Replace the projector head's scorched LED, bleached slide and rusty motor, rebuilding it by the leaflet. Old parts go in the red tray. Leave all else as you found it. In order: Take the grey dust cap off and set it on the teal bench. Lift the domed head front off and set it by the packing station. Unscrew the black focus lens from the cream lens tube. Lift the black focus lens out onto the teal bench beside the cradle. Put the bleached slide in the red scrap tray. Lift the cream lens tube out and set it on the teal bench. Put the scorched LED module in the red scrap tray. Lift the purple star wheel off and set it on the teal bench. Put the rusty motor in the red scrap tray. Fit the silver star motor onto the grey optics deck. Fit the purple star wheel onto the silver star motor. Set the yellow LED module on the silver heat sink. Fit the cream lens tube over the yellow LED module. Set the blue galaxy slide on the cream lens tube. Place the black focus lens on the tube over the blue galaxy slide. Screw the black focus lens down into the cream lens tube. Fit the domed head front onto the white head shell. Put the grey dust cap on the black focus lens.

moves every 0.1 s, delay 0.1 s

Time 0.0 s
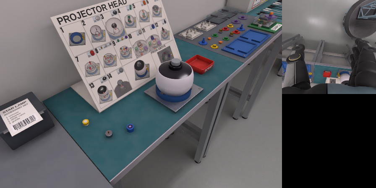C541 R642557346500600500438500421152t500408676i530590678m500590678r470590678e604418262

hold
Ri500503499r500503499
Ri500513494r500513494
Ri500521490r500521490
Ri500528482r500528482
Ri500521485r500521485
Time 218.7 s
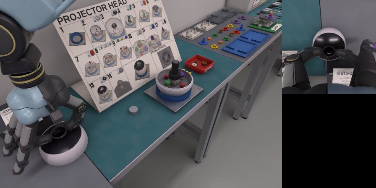C541 R444597326500600500424500435036t500469658i530608670m500529659r470613667e545470334

R526476515i500499501r500492505e531486495
R536473521i500495503r500492505e541485494
R541473525499499500500i500495503r500492505e545486493
R542474527i500498501r500494503e546486491
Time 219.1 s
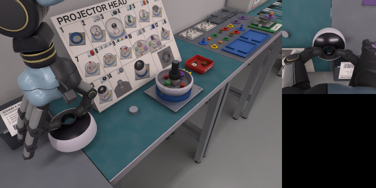C541 R455587333500600501424500435036t500469658i530606671m500529659r470603673e561463331

R543476528i500498501r500496502e545487489
R544477527500499499500e543489488
R545477527i500497501r500497501e542490487
R544478528500499499500e541491486
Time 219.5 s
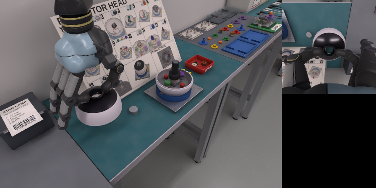C541 R472577344500600500425500434036t500469658i530603673m500529659r470598675e579458327

R544479528i500497501e539493486
R545480528500499499500i500496502r500498500e538495486
R545480528i500495502e536496485
R546481529500499500500e534497485
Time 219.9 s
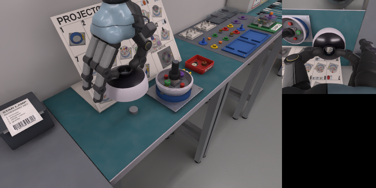C541 R491568356500600500426500433036t500469658i530599674m500529659r470594676e595456321

R545483529i500496501e532498485
R546485529500499499500e530500487
R546489529e527503488
R543495527500499499500e524506491
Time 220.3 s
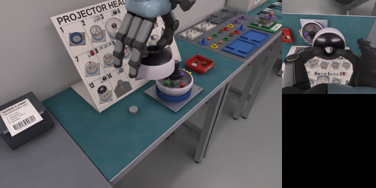C541 R510561368500600500427500432036t500469658i530594676m500529659r470594676e609456315

R537503523e520508495
R524509515
R511512507
R503508502
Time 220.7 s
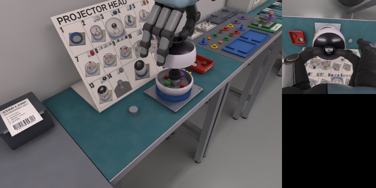C541 R523563377500600500427500431036t500469658i530594676m500529659r470594676e615460314

R500503500
R500500500
hold
R499501500
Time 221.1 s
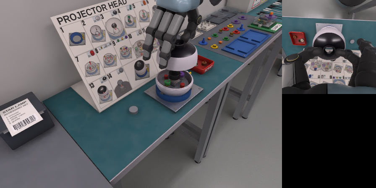C541 R523565377500600500427500431036t500469658i530594676m500529659r470594676e614460315

R499506500
R499512500500500499500
R500520500
R500526500e500513510
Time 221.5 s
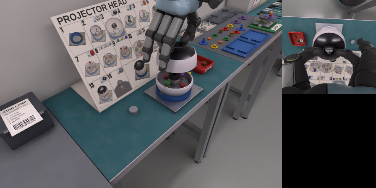C541 R523568377501600500427501431036t500469658i530594676m500529659r470594676e613461316

R500528500
R500525500
R500519499
R500512499
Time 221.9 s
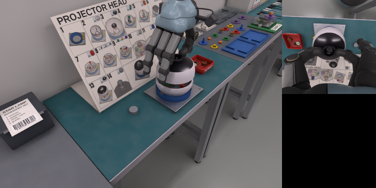C541 R523579377501600500427501431036t500469658i530594676m500529659r470594676e613466320

R501508500
R500506500
hold
hold
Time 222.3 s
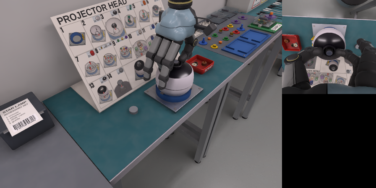C541 R523582377501600500427501431036t500469658i530594676m500529659r470594676e613467321

hold
R500503500
R500505500
R500508500e502507503
R500510499
R500512499
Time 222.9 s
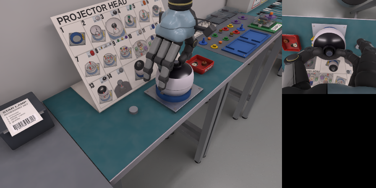C541 R523583377501600500427501431036t500469657i530594676m500529658r470594676e613468321

R500514499
hold
hold
hold
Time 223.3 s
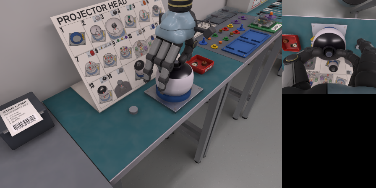C541 R523583377501600501427501431037t500469655i530594676m500529656r470594676e613468321

R500508500
R500504500
R500500500500500500500
R500497500
R500497500
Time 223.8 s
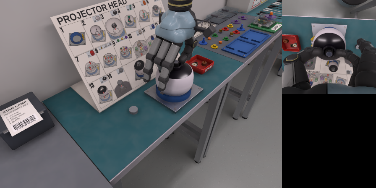C541 R523583377501600500427501431036t500469657i530594676m500529658r470594676e613468321

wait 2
Rt500504499m500493498
R500500499t500500499m500499500
Rt500499500m500501500
R500500500
Rt500499500
